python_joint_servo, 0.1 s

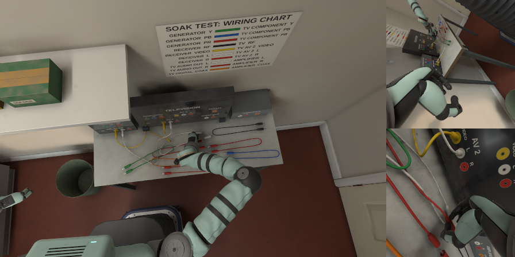R joints 84 75 -106 116 47 -75 102, 502 -344 30, 1 -40 -91, 100 2 1, 2, tips 15 29 90, 15 49 91, 5 37 55. L joints 27 128 -61 129 11 23 20, 346 401 125, 39 12 -91, -30 95 0, 8, tips 15 -24 91, 15 -54 92, 6 -36 62. Torso joints 201. Base. Camera 228 -286 1218, 28 -3 -96, -12 -99 0
right.servo_j([1.460, 1.307, -1.844, 2.022, 0.824, -1.305, 1.778])
right.gripper.move(0.002)
right.move_thumb(0.015, 0.029, 0.090)
right.move_index(0.015, 0.049, 0.091)
right.move_middle(0.005, 0.037, 0.055)
left.servo_j([0.465, 2.228, -1.066, 2.250, 0.193, 0.395, 0.352])
left.gripper.move(0.008)
left.move_thumb(0.015, -0.024, 0.091)
left.move_index(0.015, -0.054, 0.092)
left.move_middle(0.006, -0.036, 0.062)
torso.move(0.201)
base.move(0.000, 0.000, 0.000)

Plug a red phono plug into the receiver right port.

right.servo_j([1.461, 1.307, -1.843, 2.022, 0.827, -1.306, 1.777])
right.gripper.move(0.000)
right.move_thumb(0.016, 0.036, 0.086)
right.move_index(0.016, 0.041, 0.087)
right.move_middle(0.005, 0.037, 0.053)
left.servo_j([0.464, 2.227, -1.065, 2.250, 0.192, 0.394, 0.354])
left.gripper.move(0.009)
left.move_thumb(0.015, -0.025, 0.091)
left.move_index(0.015, -0.053, 0.092)
